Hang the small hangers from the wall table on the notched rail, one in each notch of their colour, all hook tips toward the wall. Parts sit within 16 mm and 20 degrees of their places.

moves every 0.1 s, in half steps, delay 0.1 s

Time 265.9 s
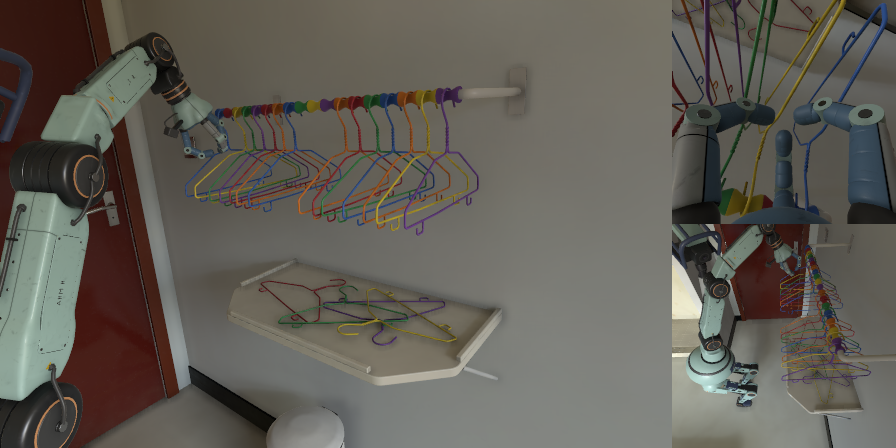C516 R426520505537585537433496575022t500482633i517509633m484509632e388518413

R509524511
R507518507
R505512505
hold
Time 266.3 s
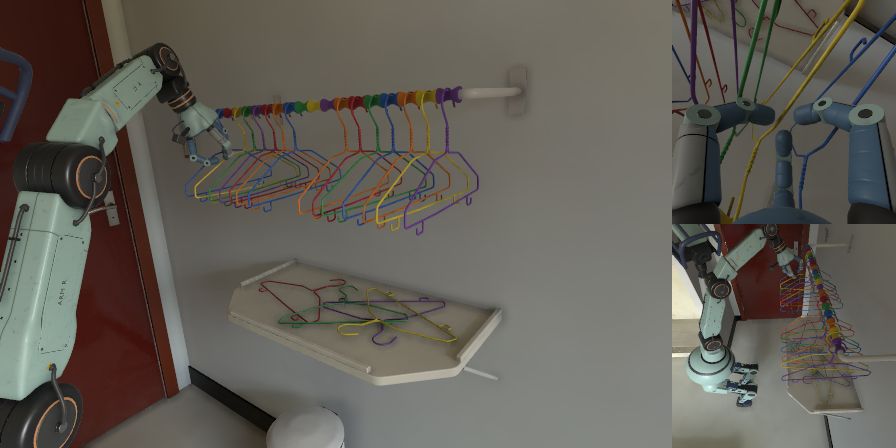C516 R428525508537586536431500572022t500482633i517509633m484509632e389518414

R502502500
hold
R500500500
Rt500505500i496497500m504498500
hold
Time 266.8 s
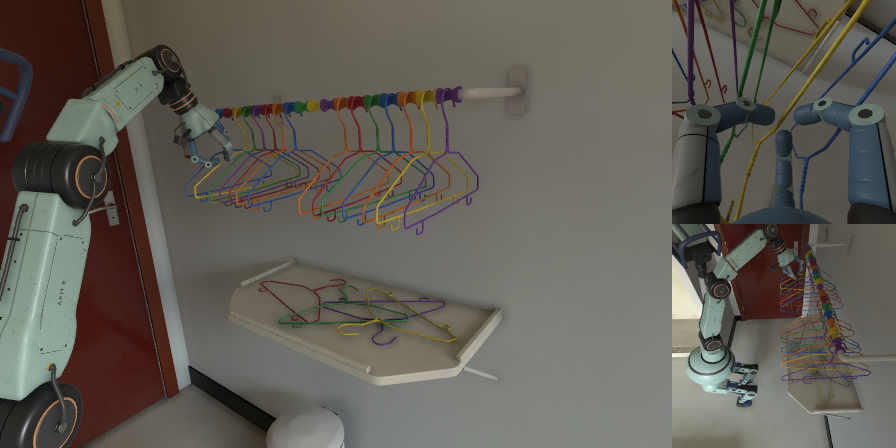C516 R428525508537585536431499572022t500482633i517509633m484509632e389518414

Rt500505500i495498500m504498500
Rt500504500i495498500m504498500
Rt500504500i495498500m504498500
Rt500504500i495497500m504497500
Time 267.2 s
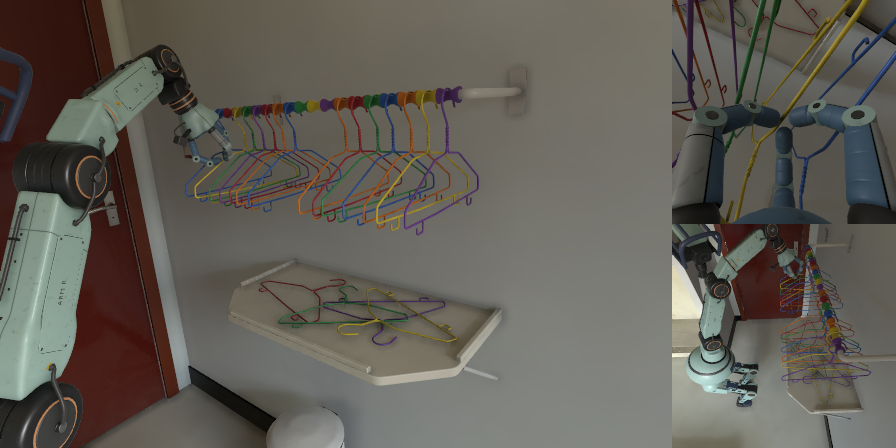C516 R428525508537585536431499572011t500487633i512507633m488507633e389518414

Rt500505500i495497500m504497500
Rt500501500i495497500m504497500
Rt500499499m505497499
Rt500504497i495496495m505497496
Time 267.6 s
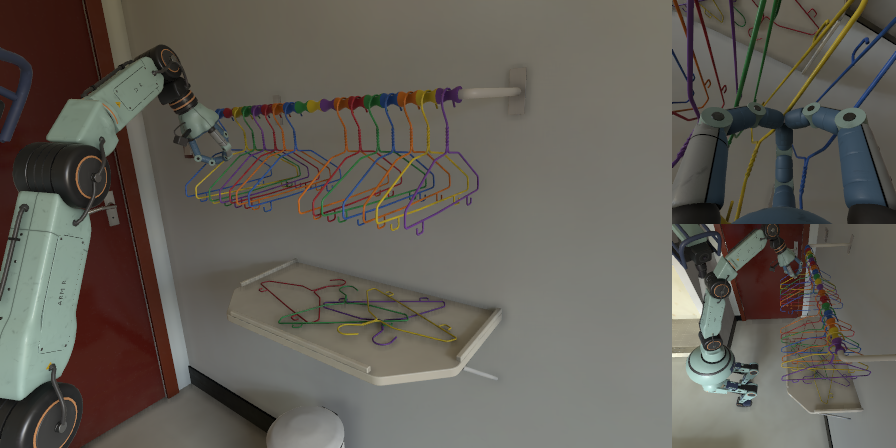C516 R428525508537585536431499572003t500491634i507505634m491505634e389518414

Rt500506497i495496495m505497495
R500498500t500507497i494496495m505497495
R500494500t500506496i494495494m506496494
R500490500t500507496i493494493m507495494
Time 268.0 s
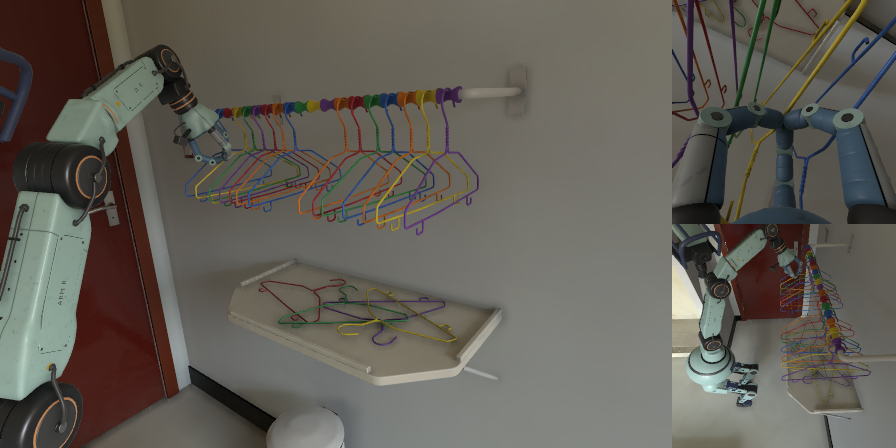C516 R428525508537586536431499572002t500491633i506505634m493505634e389518414

R500490500m508495493
R500490500t500507495i491494492m508494492
R500492500
Rt500508494i490493491m510493491
